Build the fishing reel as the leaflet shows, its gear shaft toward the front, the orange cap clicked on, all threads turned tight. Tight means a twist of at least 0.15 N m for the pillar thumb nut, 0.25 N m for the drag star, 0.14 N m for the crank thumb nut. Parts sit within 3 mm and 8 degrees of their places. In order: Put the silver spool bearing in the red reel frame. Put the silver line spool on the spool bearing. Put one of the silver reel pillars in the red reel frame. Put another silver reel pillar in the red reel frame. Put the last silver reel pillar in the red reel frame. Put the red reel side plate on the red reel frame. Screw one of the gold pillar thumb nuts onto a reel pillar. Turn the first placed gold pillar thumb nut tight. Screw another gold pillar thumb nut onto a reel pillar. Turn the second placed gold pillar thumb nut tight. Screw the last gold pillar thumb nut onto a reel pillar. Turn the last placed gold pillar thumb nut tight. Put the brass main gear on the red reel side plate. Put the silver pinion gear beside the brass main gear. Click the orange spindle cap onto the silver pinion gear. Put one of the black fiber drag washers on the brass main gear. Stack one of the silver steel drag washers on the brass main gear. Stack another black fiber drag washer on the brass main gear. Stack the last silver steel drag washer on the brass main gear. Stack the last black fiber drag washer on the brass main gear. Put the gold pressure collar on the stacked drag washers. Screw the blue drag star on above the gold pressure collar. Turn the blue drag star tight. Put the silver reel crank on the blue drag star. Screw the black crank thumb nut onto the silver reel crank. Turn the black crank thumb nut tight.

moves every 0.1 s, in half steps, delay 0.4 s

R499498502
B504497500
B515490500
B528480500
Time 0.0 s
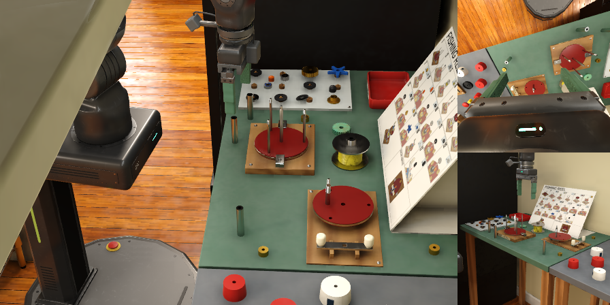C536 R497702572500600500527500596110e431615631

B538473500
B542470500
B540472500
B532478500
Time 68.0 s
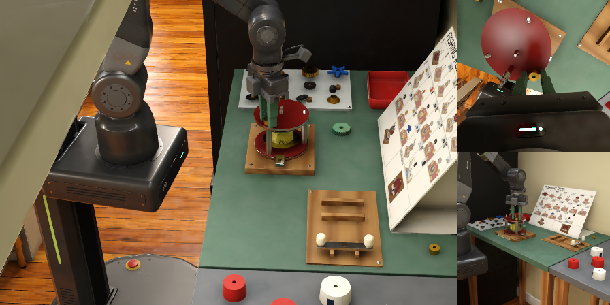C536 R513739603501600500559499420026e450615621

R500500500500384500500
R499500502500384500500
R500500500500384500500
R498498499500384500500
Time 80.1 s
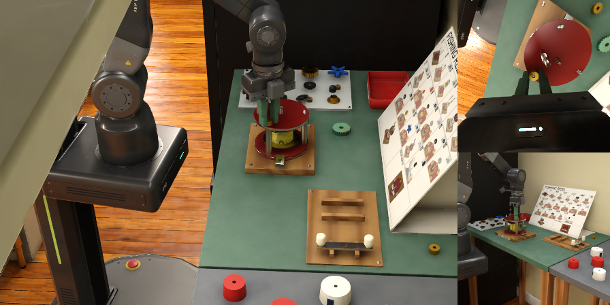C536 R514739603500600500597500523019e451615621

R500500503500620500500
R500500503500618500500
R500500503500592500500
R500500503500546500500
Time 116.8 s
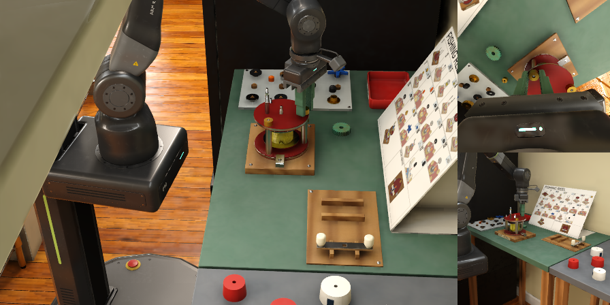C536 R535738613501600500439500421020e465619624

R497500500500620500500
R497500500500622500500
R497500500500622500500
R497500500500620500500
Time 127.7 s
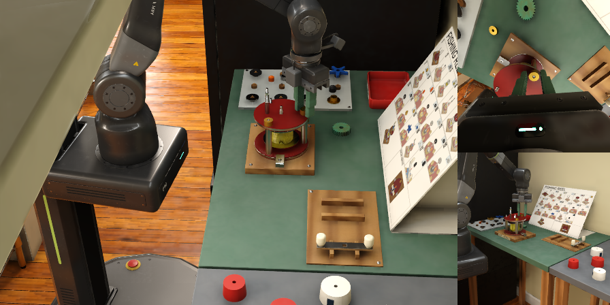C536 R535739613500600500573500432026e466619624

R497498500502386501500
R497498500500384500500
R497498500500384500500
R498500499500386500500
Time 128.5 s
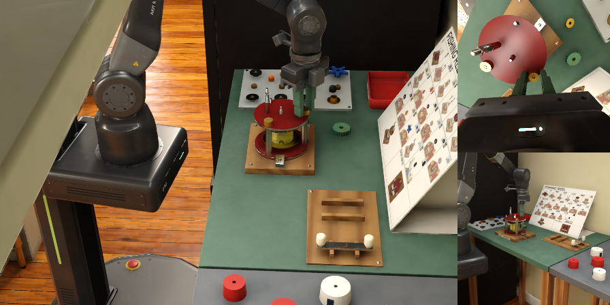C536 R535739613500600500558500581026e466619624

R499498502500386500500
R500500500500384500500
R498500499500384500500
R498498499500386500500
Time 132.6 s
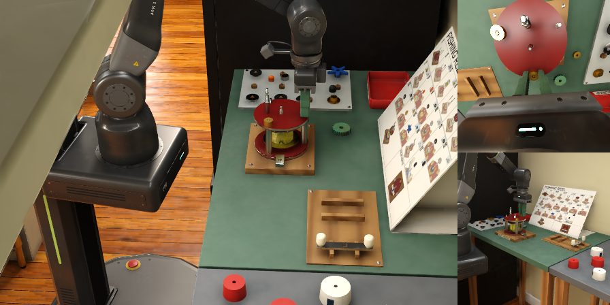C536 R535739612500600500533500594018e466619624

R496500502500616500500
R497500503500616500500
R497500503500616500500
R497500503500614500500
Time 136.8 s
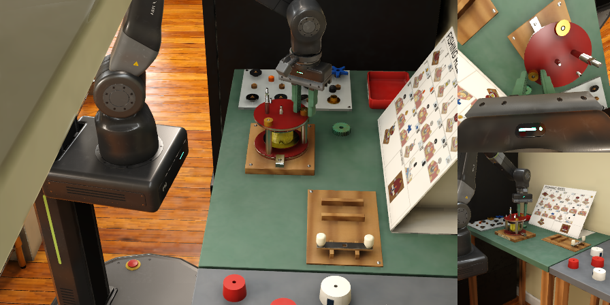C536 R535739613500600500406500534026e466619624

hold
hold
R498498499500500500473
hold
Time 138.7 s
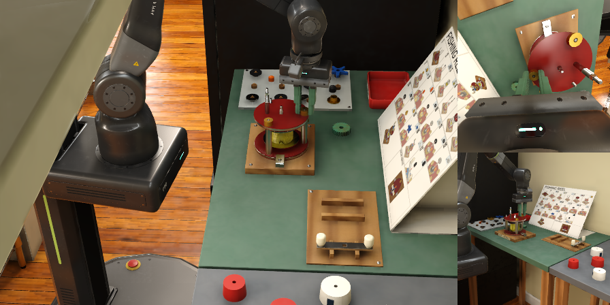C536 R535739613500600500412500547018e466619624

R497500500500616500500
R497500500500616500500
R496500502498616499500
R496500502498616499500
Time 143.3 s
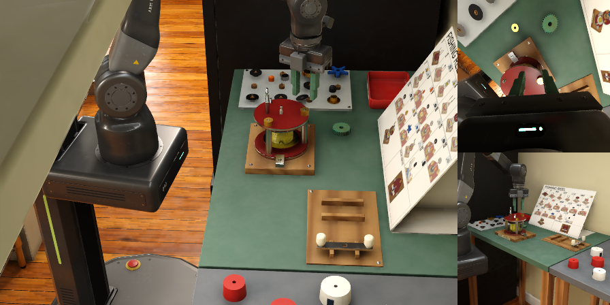C536 R536732623500600499592500460034e462618627

R501518533502406501500
R504524532502406501500
R504530532500406500500
R502536534501404498500
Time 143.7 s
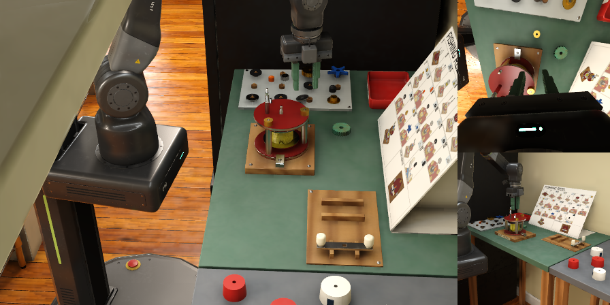C536 R537733630500600499596500528034e463618629

R502538531501404498500
R502540528500406500500
R502540525500406500500
R501542523502408501500
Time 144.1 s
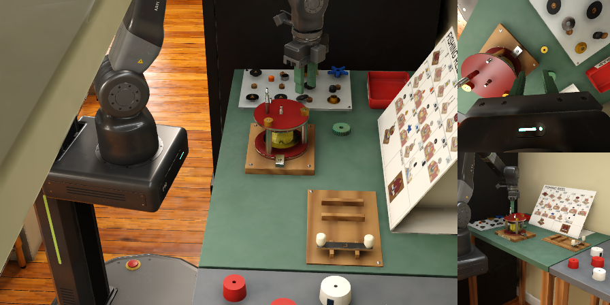C536 R537739638500600500556500583034e467620633

R501542520500418500500
R501544517500432500500
R499550513500460500500
R499552507
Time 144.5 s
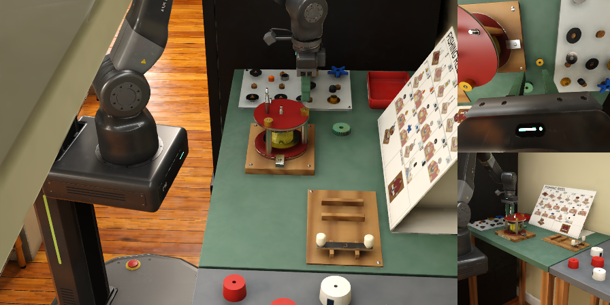C536 R538748643500600500490500599034e473624637

R497534503
hold
hold
hold
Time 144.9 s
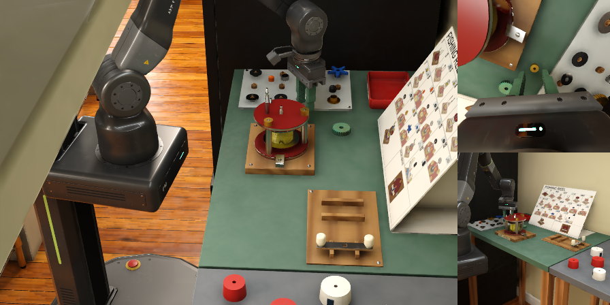C536 R539759646500600499459501591034e481628641

hold
hold
hold
hold
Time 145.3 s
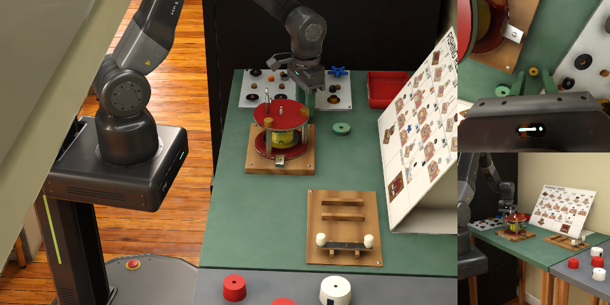C536 R538760647500600499459501591034e481629642

hold
R498512499
R498524499
R498528499
R498522499
R497514497
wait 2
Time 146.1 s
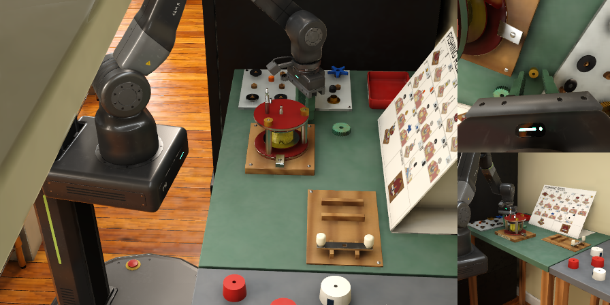C536 R539764647500600499459501591034e484631643

hold
R498498499501500498465
hold
R498498499500500500500
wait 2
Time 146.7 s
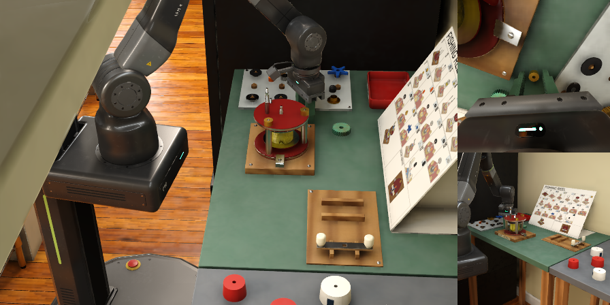C536 R538766646500600499459501591034e486631643

hold
hold
hold
R494478498500494500500
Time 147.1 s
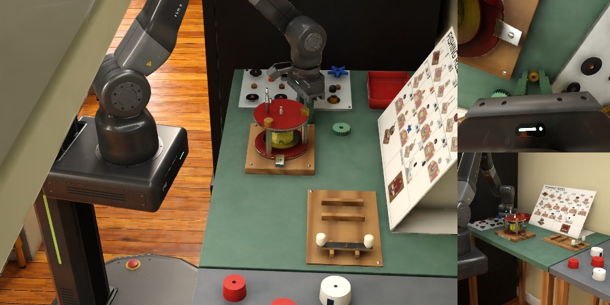C536 R539766646500600500459500591020e486631643

R491456495500484500500
R488444489500456500500
R485444487500426500500
R482440484500412500500
R477438480500410500500
R476438479500410500500
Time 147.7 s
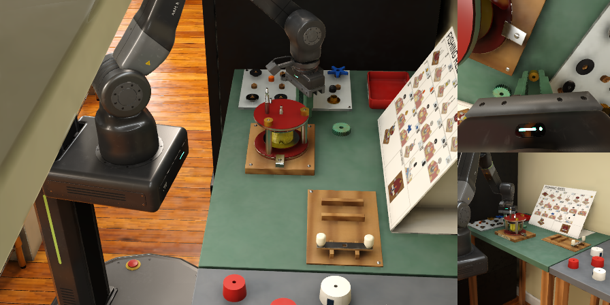C536 R537759645500600500446500584020e480628641

R474442478500408500500
R473444476500408500500
R471448475499408502500
R471456475499408502500
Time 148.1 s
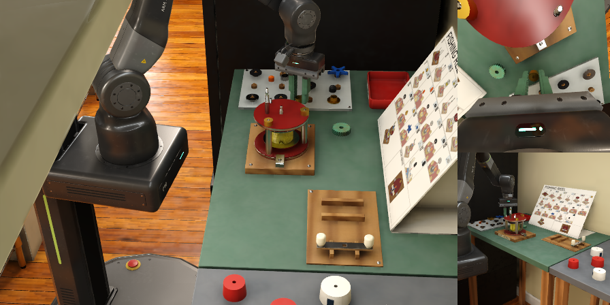C536 R533746642501600500406501533020e469621636

R470464476500408500500
R470474476502408501500
R470482474500408500500
R468492469500412500500
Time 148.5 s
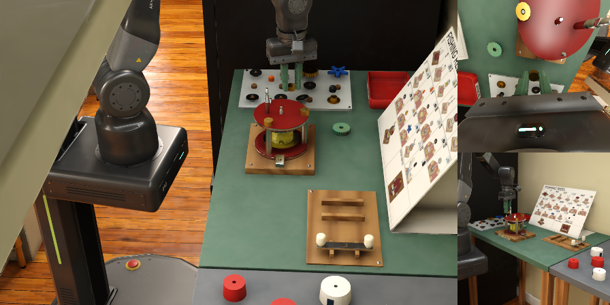C536 R528736637500600500406500467020e457617631

R464500468500418500500
R467510471500424500500
R473514476500434500500
R485510487500460500500
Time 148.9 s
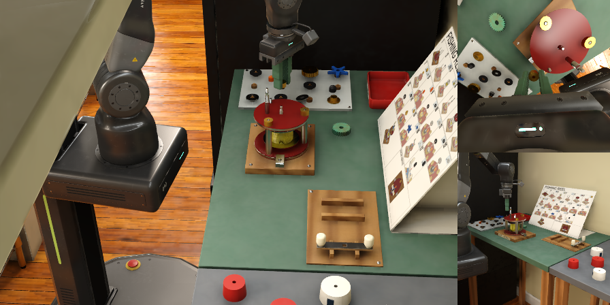C536 R521732631500600500447500415020e449615627

R494504495
hold
hold
hold
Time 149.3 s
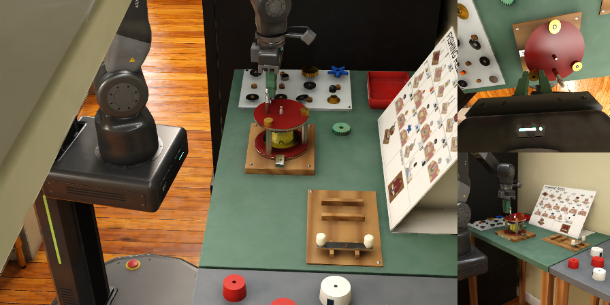C536 R516734626500600501489501401020e446614625

hold
hold
R499500502500498500500
hold
R500500500
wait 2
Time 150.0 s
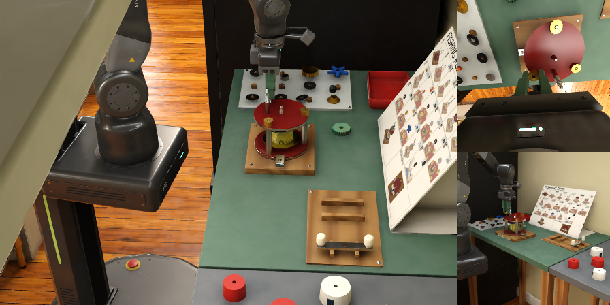C536 R516734626500600500490500401020e447614626

R500504500
R500510500
R500514500
R498514499
R498514499
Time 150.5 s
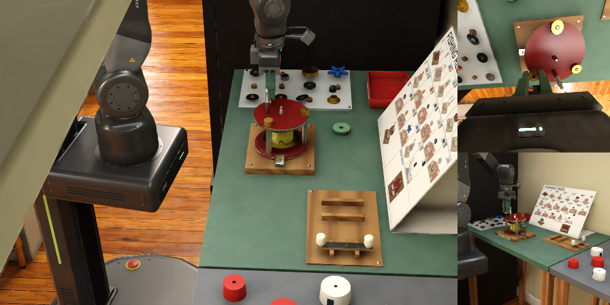C536 R516735626500600500490500400020e447614626

R498512499
hold
R500502500
hold
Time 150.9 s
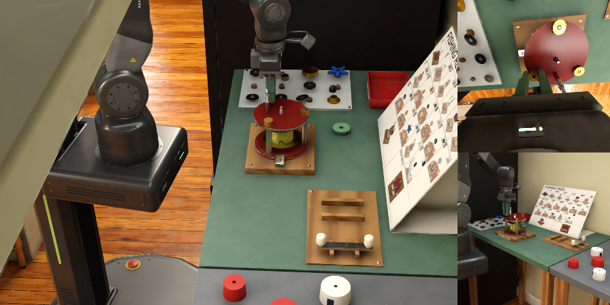C536 R516738626500600500490500400020e450615626

hold
R500502500500550500500
R500502500500598500500
R500502500500620500500
R500502500500622500500
R500502500498622499500
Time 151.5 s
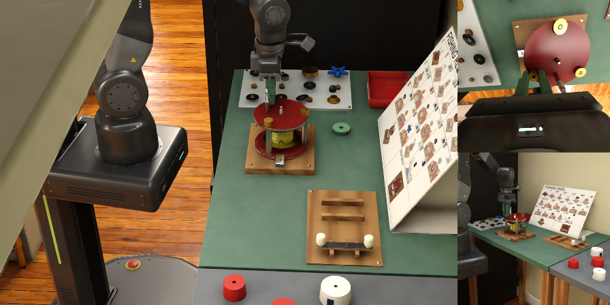C536 R516738626500600500487500401020e450615626

R500502500498620499500
R500502500500620500500
R500502500500622500500
R500502500500622500500
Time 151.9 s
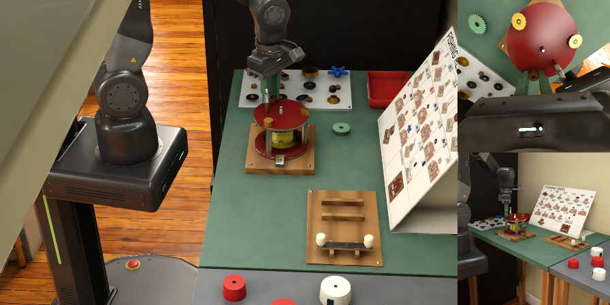C536 R516738626500600500416500445020e450615626

R500502500501622498500
R500502500500622500500
R500500500500622500500
R500500500500620500500
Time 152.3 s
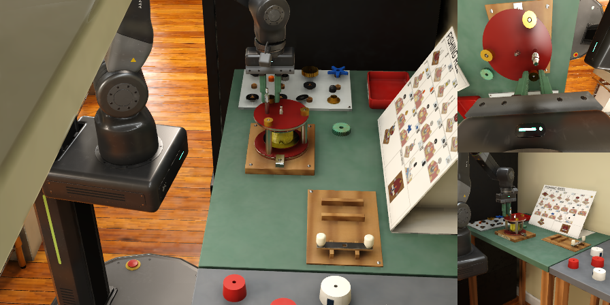C536 R516738626500600500405500530020e450615626

R500500500498620499500
R500500500498620499500
R500500500500620500500
R500500500500620500500
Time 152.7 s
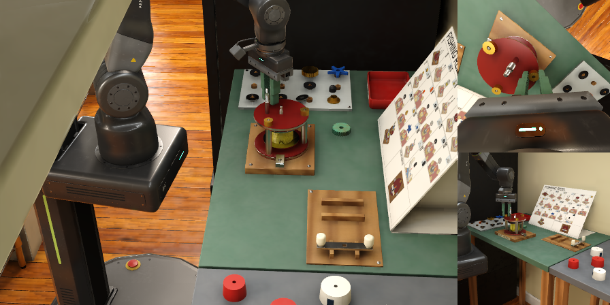C536 R516738626500600500463500593020e450615627

R500500500498620499500
R500500500498620499500
R500500500500620500500
R500500500501620498500
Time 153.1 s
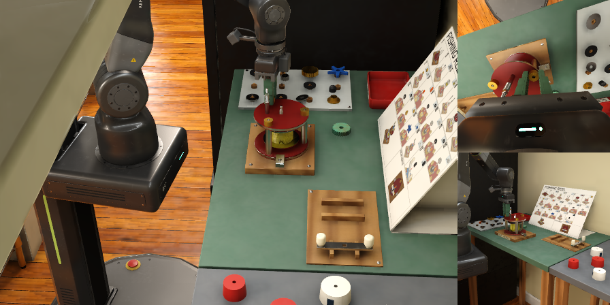C536 R516738626500600500548501588020e450615627

R500500500500620500500
R500500500500620500500
R500500500498620499500
R500500500498622499500
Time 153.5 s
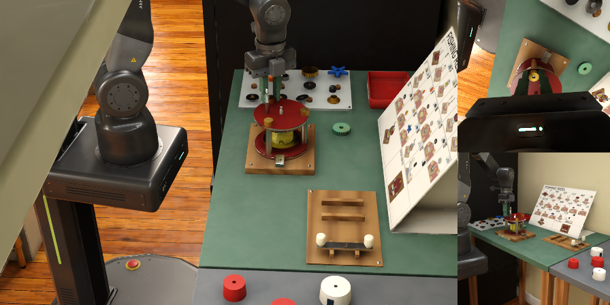C536 R516739626499600500598501519020e450615627

R500500500500614500500
R500500500501572498500
hold
hold
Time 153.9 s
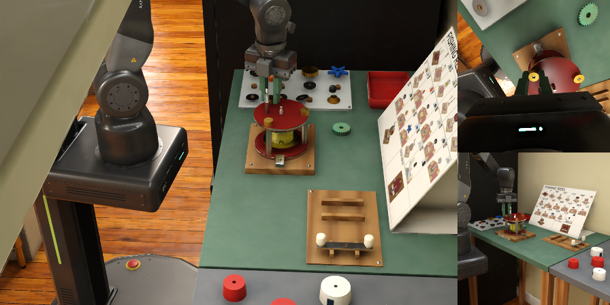C536 R516739626499600500577500436020e450615627

R500500500500500500500
hold
R500500500500500500510
R500500500500500500507
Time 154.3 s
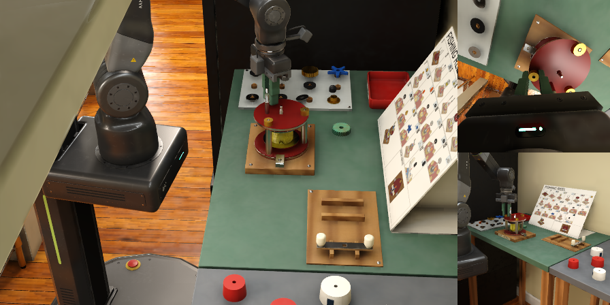C536 R516739626500600500543500410020e450615626

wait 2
R498500499500492500500
R498500499500452500500
R498500499500408500500
R497498500500386500500
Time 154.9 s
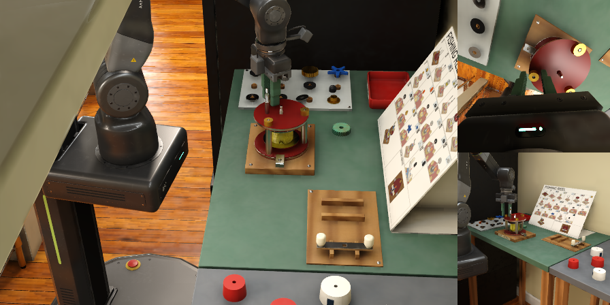C536 R516739626500600500543500410027e451615627

R497498500500380500500
R498498499500380500500
R498500499500380500500
R500500500500380500500
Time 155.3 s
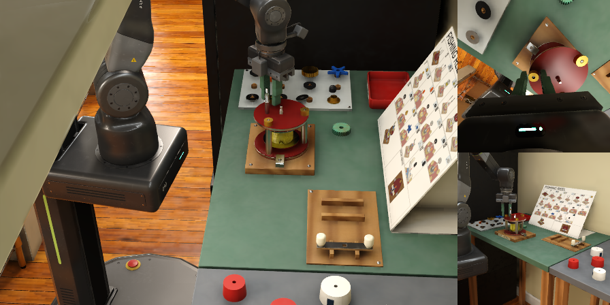C536 R516739626500600500578500437027e450615627

R500500500500382500500
R498500499502382501500
R498498499502380501500
R498498499500380500500
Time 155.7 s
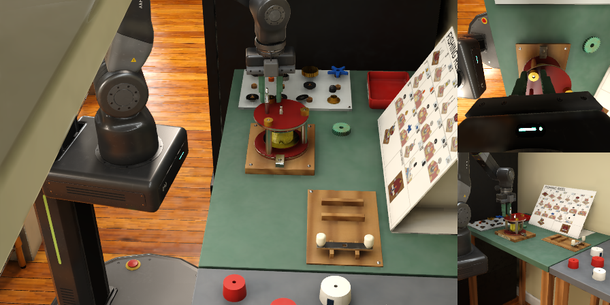C536 R516739626500600500598500520027e450615627

R500500500500382500500
R500500500500382500500
R498500499500380500500
R498498499500380500500
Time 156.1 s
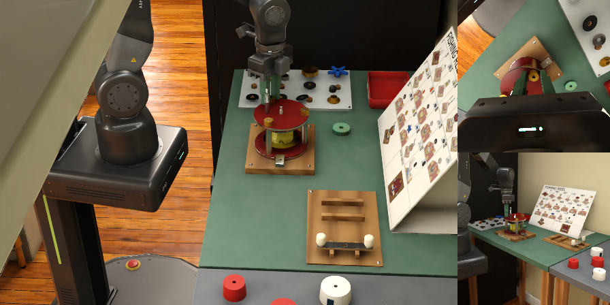C536 R516738626500600500547500588027e450615626

R498498499500380500500
R500500500500382500500
R498500499500382500500
R498500499500380500500
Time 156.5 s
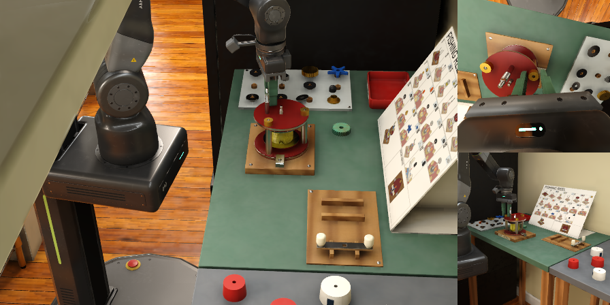C536 R516739626500600500462500593027e450615627

R498498499500380500500
R500498500500380500500
R500500500500382500500
R500500500500382500500
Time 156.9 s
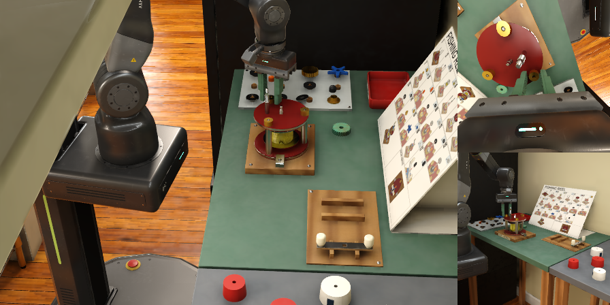C536 R516739626500600500405500530027e450615626

R498500499500388500500
R497498500500428500500
hold
hold
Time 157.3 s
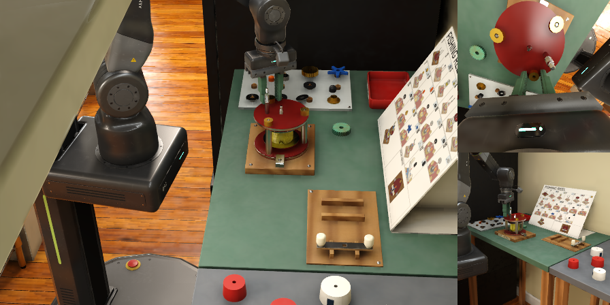C536 R516739626500600500416500446027e450615626

R500500500500500500500
hold
R498500499500500500473
hold
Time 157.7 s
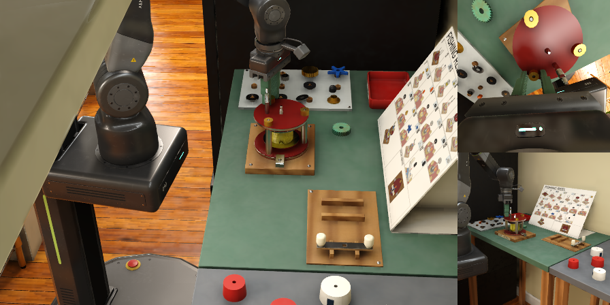C536 R516738626500600500445500416027e450615626

hold
hold
R500498500500508500500
R500500500500548500500
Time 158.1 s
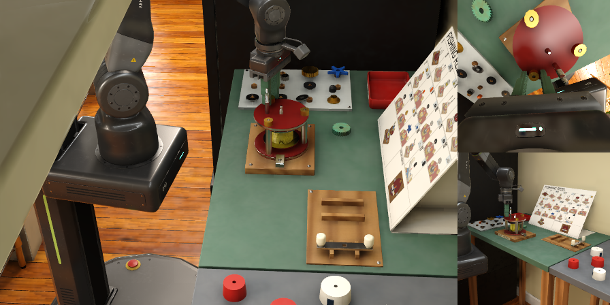C536 R516739626500600500446500416020e450615627

R500500500500592500500
R500500500500614500500
R500500500500620500500
R500500500498620499500
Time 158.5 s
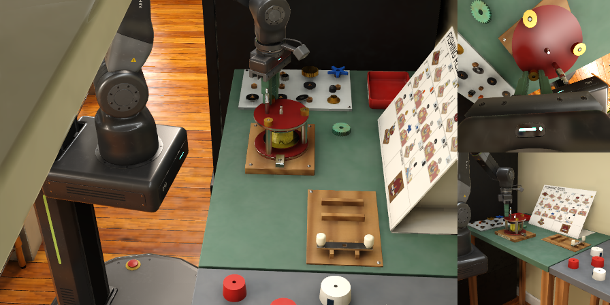C536 R516739626500600500434500425020e450615627

R500500500498618499500
R498500499500618500500
R498500499501620498500
R498500499500620500500
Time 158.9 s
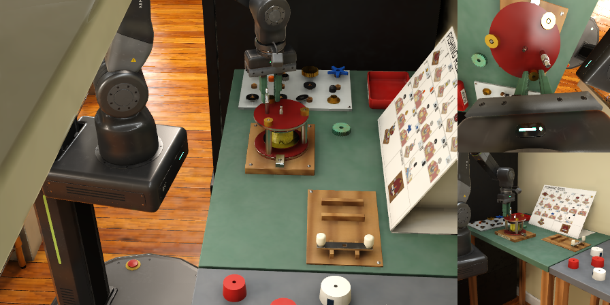C536 R516739626500600500400500500020e450615627

R498500499500620500500
R498500499500618500500
R498500499500618500500
R498500499500620500500
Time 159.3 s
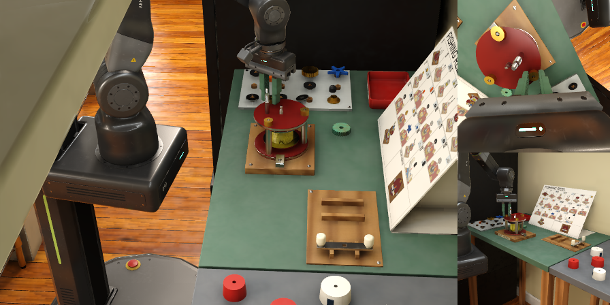C536 R516739626500600500436500577020e450615626

R498500499500620500500
R498500499498618499500
R500500500498618499500
R500500500500620500500
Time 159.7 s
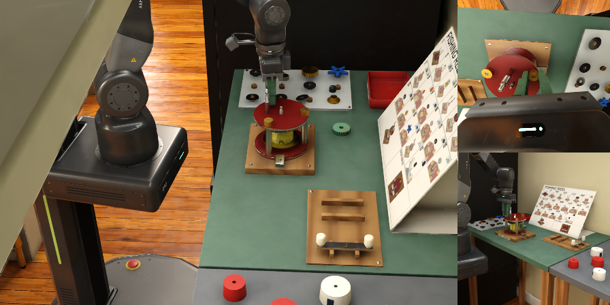C536 R516739626500600500518500598020e450615626

R500500500500620500500
R500500500500618500500
R500500500500618500500
R500500500500620500500
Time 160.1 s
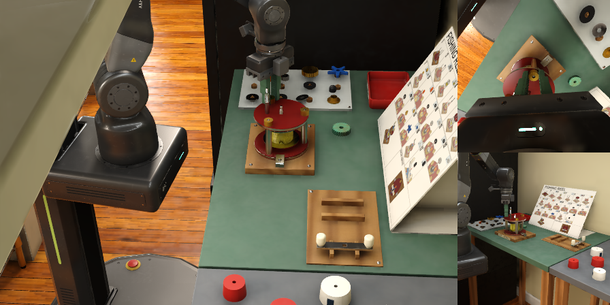C536 R516739626500600500587500549020e450615627

R500500500500620500500
R500500500500620500500
R500500500500610500500
R500500500498570499500
